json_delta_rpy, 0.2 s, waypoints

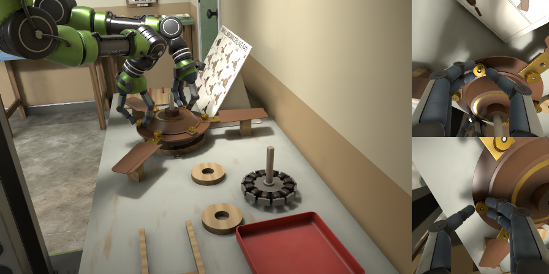R 328 35 88, 6 0 -100, 97 -23 6, 19, tips 0 -19 145, 12 17 146, -12 18 146. L 487 107 89, -4 6 -100, 47 -88 -7, 18, tips 0 18 145, 12 -17 147, -12 -16 146. Base. Camera 312 -995 526, 19 87 -45, 97 -23 -4

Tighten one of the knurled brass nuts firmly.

{"right": {"position": {"x": -0.3, "y": -0.7, "z": -1.7}, "rotation": {"roll": -0.2, "pitch": 0.5, "yaw": 0.4}, "grip": 0.10, "thumb": {"thumb_x": 0.0, "thumb_y": 5.4, "thumb_z": 0.9}, "index": {"index_x": 0.0, "index_y": -0.8, "index_z": 0.3}, "middle": {"middle_x": 0.0, "middle_y": 0.5, "middle_z": 0.3}}, "left": {"position": {"x": 1.5, "y": -0.7, "z": -2.9}, "rotation": {"roll": -0.3, "pitch": -1.0, "yaw": 0.4}, "grip": 0.09, "thumb": {"thumb_x": 0.0, "thumb_y": -5.4, "thumb_z": -1.3}, "index": {"index_x": 0.0, "index_y": 6.5, "index_z": -1.3}, "middle": {"middle_x": 0.0, "middle_y": 4.1, "middle_z": -0.6}}, "base": {"forward": 0.2, "left": 0.4, "turn_left": 0.0}}
